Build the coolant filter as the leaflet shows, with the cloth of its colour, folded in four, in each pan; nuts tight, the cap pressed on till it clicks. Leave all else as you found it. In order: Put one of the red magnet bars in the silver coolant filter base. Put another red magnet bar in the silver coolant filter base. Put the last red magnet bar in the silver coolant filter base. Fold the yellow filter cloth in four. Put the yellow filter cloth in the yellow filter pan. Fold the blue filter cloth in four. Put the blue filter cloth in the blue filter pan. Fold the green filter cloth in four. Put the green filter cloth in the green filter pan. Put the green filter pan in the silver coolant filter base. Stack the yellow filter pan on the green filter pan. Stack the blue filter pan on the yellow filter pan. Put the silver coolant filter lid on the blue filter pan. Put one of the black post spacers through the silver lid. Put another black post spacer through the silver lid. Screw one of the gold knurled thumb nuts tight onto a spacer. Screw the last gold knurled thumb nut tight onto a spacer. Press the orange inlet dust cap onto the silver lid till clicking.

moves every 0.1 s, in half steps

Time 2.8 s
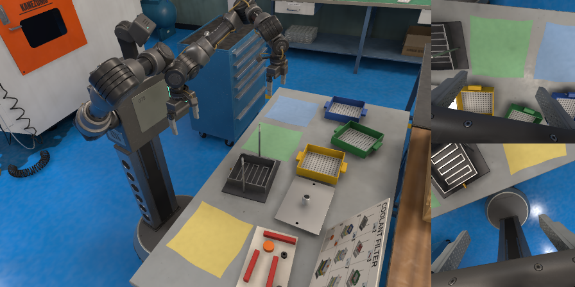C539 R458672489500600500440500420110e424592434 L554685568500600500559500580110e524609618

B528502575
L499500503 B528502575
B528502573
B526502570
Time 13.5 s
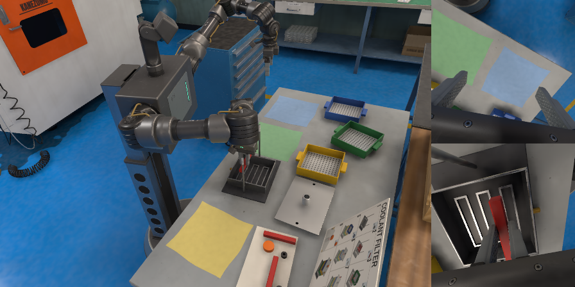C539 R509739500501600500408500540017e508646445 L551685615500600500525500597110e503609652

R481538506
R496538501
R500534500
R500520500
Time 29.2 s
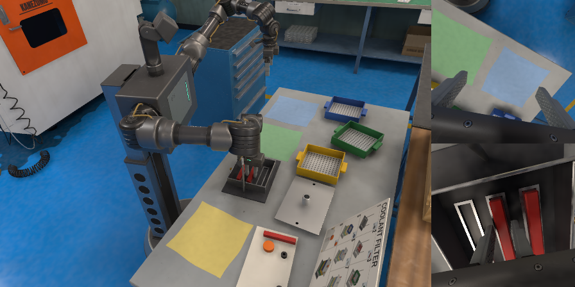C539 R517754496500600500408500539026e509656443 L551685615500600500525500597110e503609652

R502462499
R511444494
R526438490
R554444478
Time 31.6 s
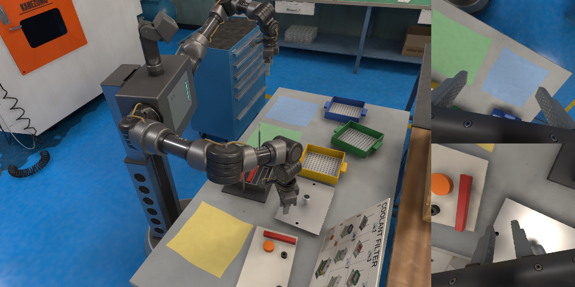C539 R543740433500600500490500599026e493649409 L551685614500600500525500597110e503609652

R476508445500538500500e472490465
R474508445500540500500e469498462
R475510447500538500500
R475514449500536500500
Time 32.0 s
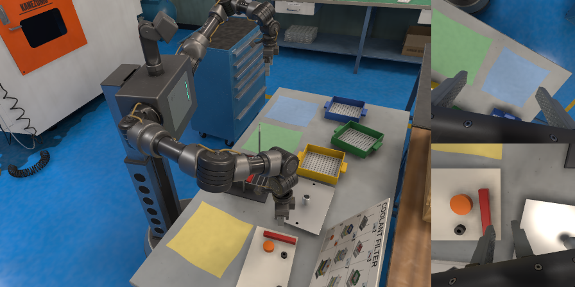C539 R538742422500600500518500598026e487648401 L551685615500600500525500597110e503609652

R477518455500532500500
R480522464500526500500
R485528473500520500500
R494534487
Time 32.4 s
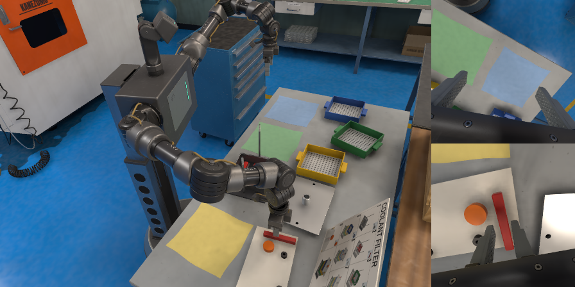C539 R534747415500600500535500594026e482652396 L551685614500600500525500597110e503609652

R499540496
R500540500500500500500
R500534500
R500520500
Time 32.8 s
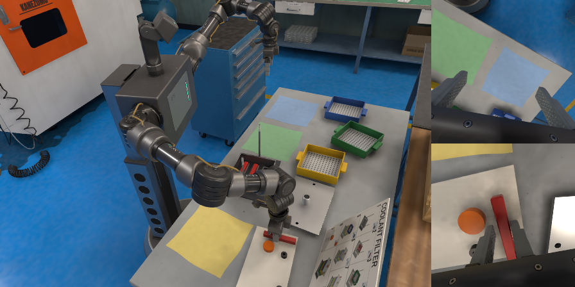C539 R534754415500600500535500594026e483657397 L551685614500600500525500597110e503609652

hold
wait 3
R500500500500500500474
hold
hold
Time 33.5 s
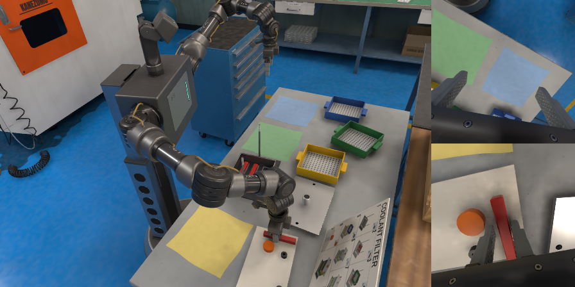C539 R534755415500600500535500594026e483657397 L551685614500600500525500597110e503609652

hold
hold
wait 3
R500482500
R500462500
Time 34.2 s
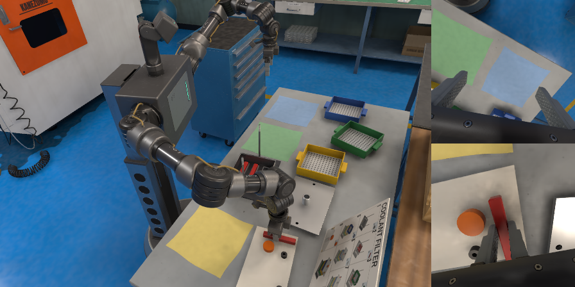C539 R534755415500600500535500594017e483657397 L551685614500600500525500597110e503609652

R504444505500496500500
R507440515500492500500
R519448532500482500500
R528466548500472500500
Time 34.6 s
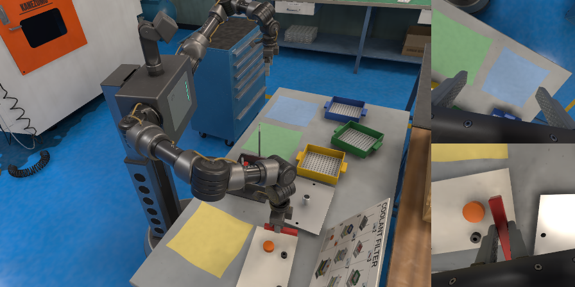C539 R536743418500600500529500596017e483650397 L551685614500600500525500597110e503609652

R534478559500464500500
R534482560500462500500
R530486562500462500500e536480547
R528488560499464498500
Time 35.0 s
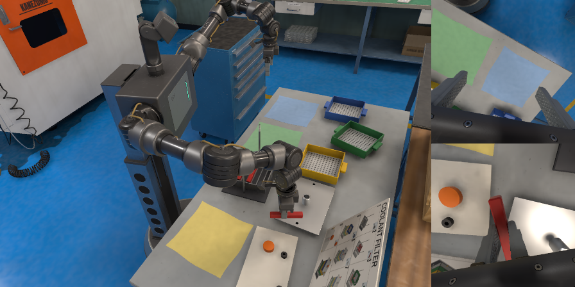C539 R543739430500600500503500600017e491647407 L551685614500600500525500597110e503609652

R528488560499464498500
R530490560500462500500
R528492560500462500500
R527492563500462500500
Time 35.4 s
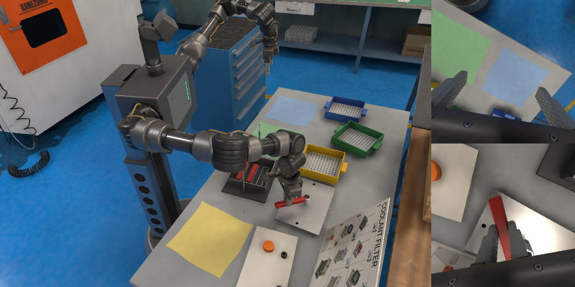C539 R548738441500600500479500598017e498645417 L551685614500600500525500597110e503609652

R524492562499464498500
R522492562500464500500
R520494561500462500500
R518494562500462500500
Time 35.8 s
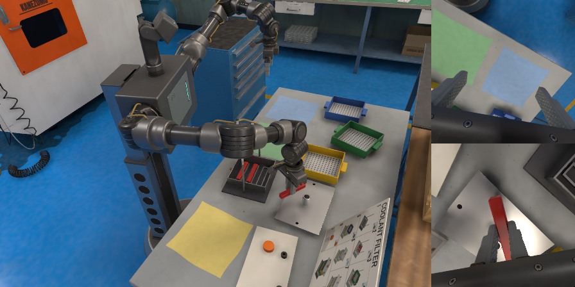C539 R553736456500600500451500587017e503644429 L551685614500600500525500597110e503609652

R514494563500464500500
R512494563502464499500
R508496563501462497500
R501496563499462498500
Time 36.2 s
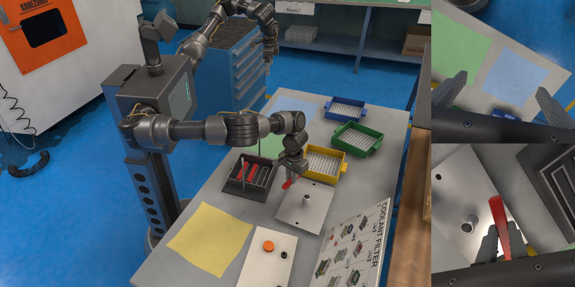C539 R556736469500600500429500571017e507643439 L551685615500600500525500597110e503609652

R490496566500464500500
R477496564500466500500
R454500559500470500500
R432504551500476500500
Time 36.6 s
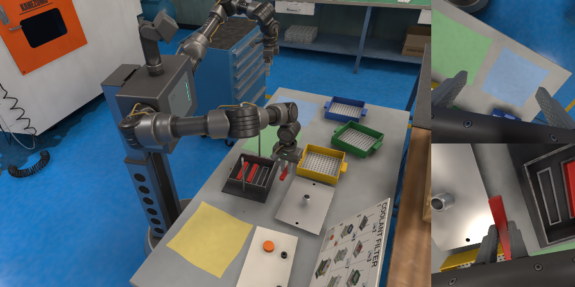C539 R551736482500600499414501551017e508641446 L551685615500600500525500597110e503609652

R419508541503484501500
R417512535503488501500
R424518531500490500500e499500496
R435522525500492500500
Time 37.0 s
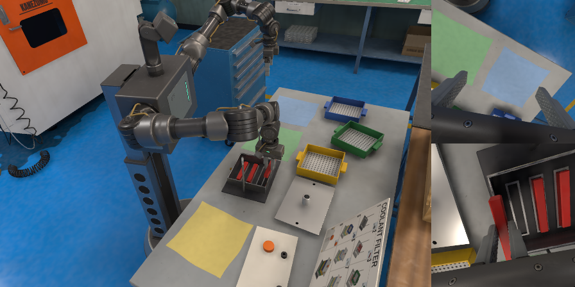C539 R535738490501600500409500542017e507640443 L551685614500600500525500597110e503609652

R455528517501494502500
R477534507
R492538502
R500538500
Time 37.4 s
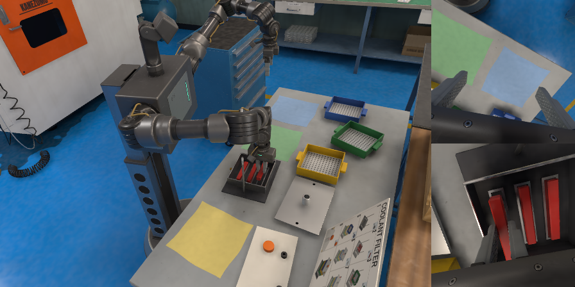C539 R528745492500600500408500539017e508645443 L551685615500600500525500597110e503609652

R500536500
R498530501
R498518501
hold
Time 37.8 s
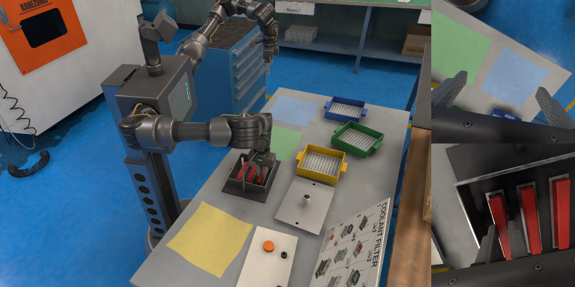C539 R528752492500600500408500539017e509650444 L551685615500600500525500597110e503609652

hold
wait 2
R500498500
R502500499500498500500
R502502499
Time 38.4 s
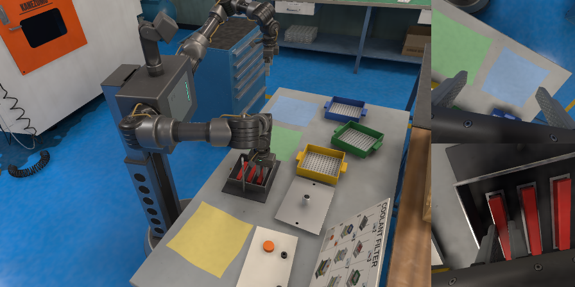C539 R528752492500600500408500539017e509650444 L551685615500600500525500597110e503609652

R500504500
R499506498
R499506498
R500506500
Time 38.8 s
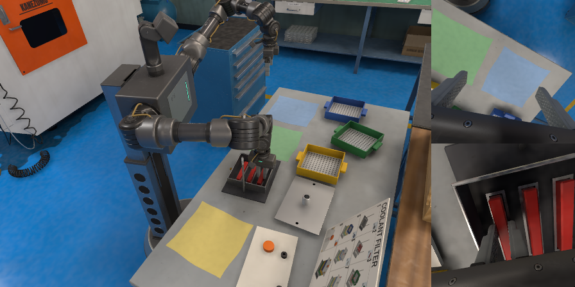C539 R529754492500600500408499539017e509651444 L551685615500600500525500597110e503609652

R500504500
R500502500
hold
hold
R500502500498500501510
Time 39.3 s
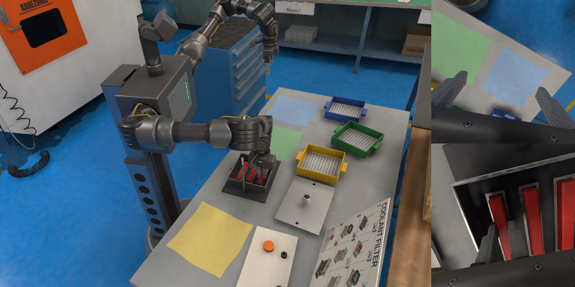C539 R529754492500600501408500539017e509652444 L551685614500600500525500597110e503609652

R500502500498500501509
hold
hold
R499500498
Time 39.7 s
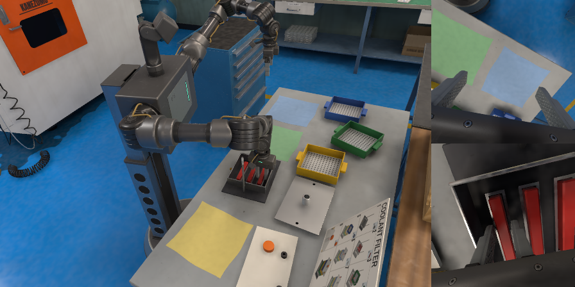C539 R529754492500600500408500539026e509652444 L551685615500600500525500597110e503609652

hold
hold
hold
hold
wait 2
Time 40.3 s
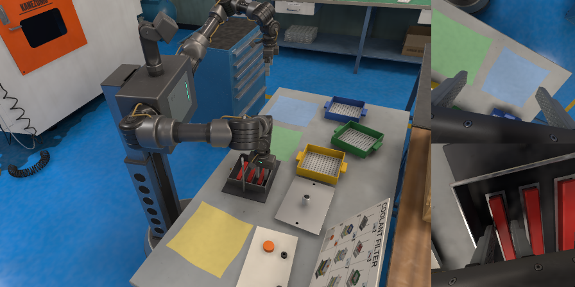C539 R529754492500600500408500539026e509652444 L551685615500600500525500597110e503609652

R500480500 L498500488500506500500
R500460500 L496500476500514500500
R500446500 L496498461500520500500
R498438501 L496498449500522500500
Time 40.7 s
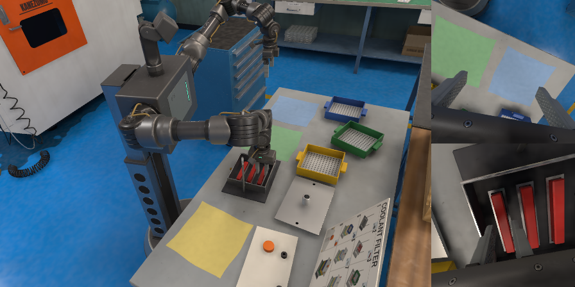C539 R529748492500600500408500539026e508647443 L550685610500600500533500594110e505608650

R499426498 L499500431500528500500
R501418497 L500504414500534500500e533476445
R504414492 L502506403500538500500e537476433
R506416492 L500506397500538500500e538480429
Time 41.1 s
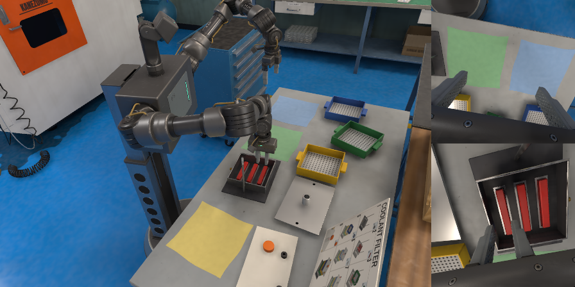C539 R529729491500600500408500539026e506635441 L551686591500600501557499582110e511603639

R508422491 L498508396498538501500e537484427
R510428491500496500503 L497508398498538501492
R510432486500490500500 L494510403498538501500
R513436481500484500506 L492512404500538500479
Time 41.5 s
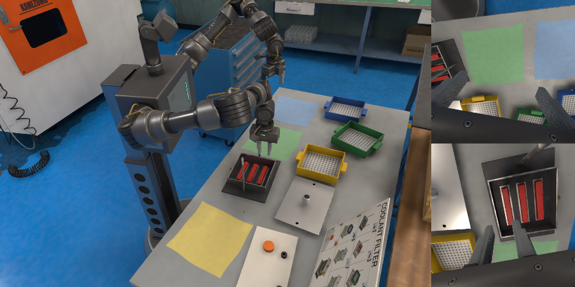C539 R531714489500600500406500534032e502624439 L550688570499600500577500563110e519601624

R517438476500478500500 L492512404499540498500e525492421
R520440470500472500505 L492512404497540499462e520494420
R521444466500468500500 L490514404498538501500e520498420
R521450466500464500505 L488516409500536500460e518502420
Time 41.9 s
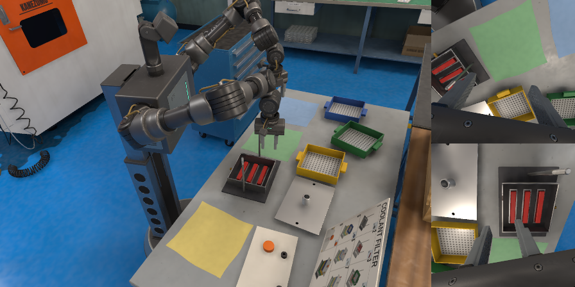C539 R535702483500600500401500514042e498615437 L548691550500600500592500539077e524599606

R521460466498464501500 L489514420500532500500e513502429
R521466468498466501500 L491512432498528501480
R517474474500470500500 L491510446498524501500
R513482481500476500504 L493510458500518500496
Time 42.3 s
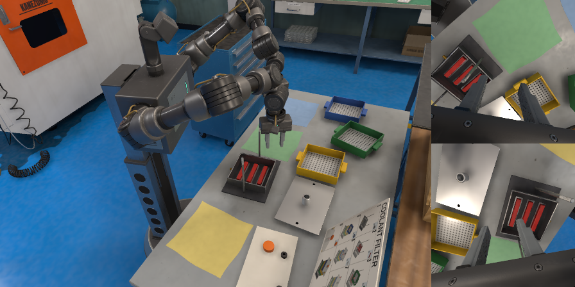C539 R539695477500600500400500491046e494610436 L546693537500600500598500521046e526600593

R510490484500484500500 L495506470499512498500
R505492490500490500500 L496502482499508498500
L498502492
R502498499
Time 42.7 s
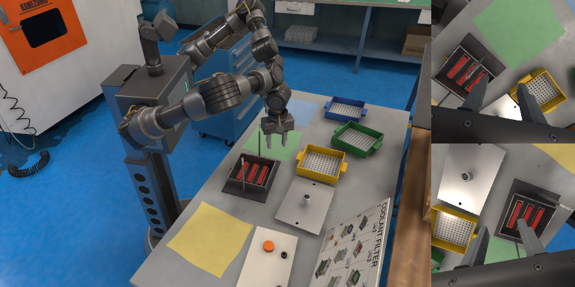C539 R540694475500600500401500484046e493609436 L545694533500600500599500516046e527601589

hold
hold
L500498500
R498490501e497484503 L500488500e498486501
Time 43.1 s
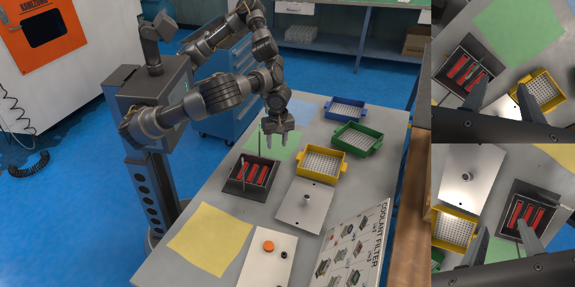C539 R541694475500600500401500485046e494609436 L546694533500600500599500516046e527601589

R498472501e497466503 L500472500e498470501
R498456501e498456501 L498458501e500458500
R498454501e500456500 L498454501e500456500
R500458500e502458499 L500458500e500458500
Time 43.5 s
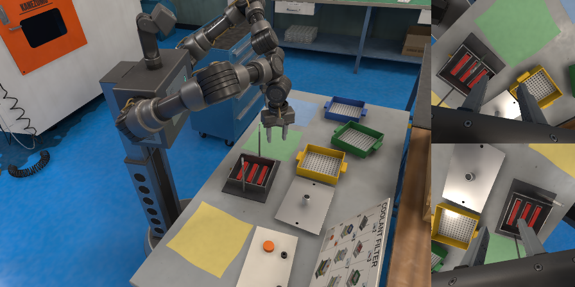C539 R540685475500600500401500485046e493601436 L545685533501600500599499516046e526593589

R500472500e502470499 L500472500e502468499
hold
hold
hold
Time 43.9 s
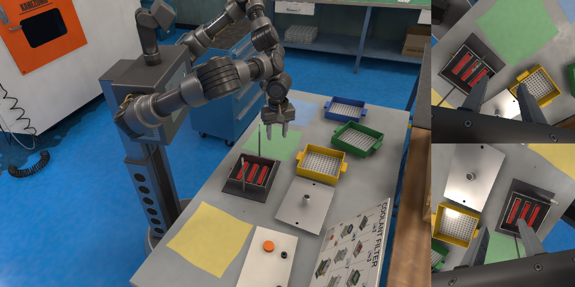C539 R540683475500600500401500485046e493597436 L545683533500600500599500516046e527589589

hold
hold
R500498500 L500498500 B500500499
B500500492
B499500481
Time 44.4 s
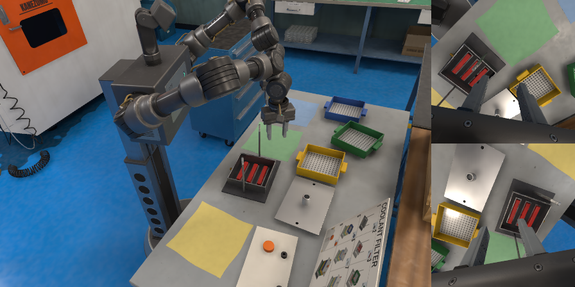C539 R540683474500600500401500485046e493597436 L546683532500600500599500515046e527589588

B498500468
R496500495 L498498494 B498500457
L496498493500502500500 B498500446
B497500439
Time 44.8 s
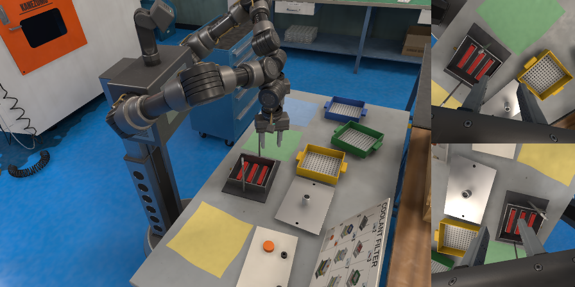C539 R532683460500600500400500497046e480597428 L544683517500600500600500503046e532589575

R499500498 B497500431
B496500425
R497498499 B496500422
B496500419
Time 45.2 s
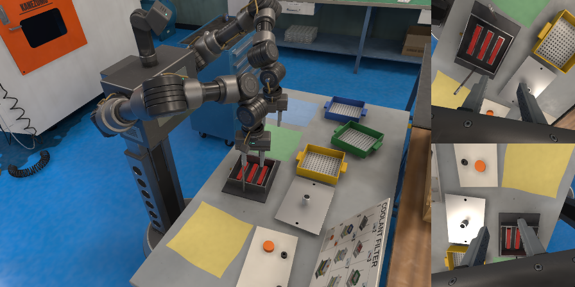C539 R513683437500600500402500518046e455597417 L537683491500600500598500482046e537589550

L497498499 B497500419
B496500421
B496500424
B497500431
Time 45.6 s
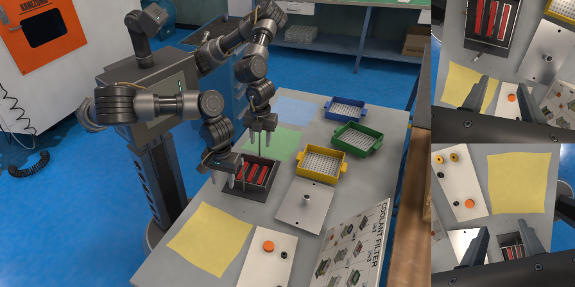C539 R487683418500600500409500540046e426597411 L522683464500600500591500459046e537589522

B497500438
B497500447
R503500501 B498500457
R503500503 L503500503 B499500467
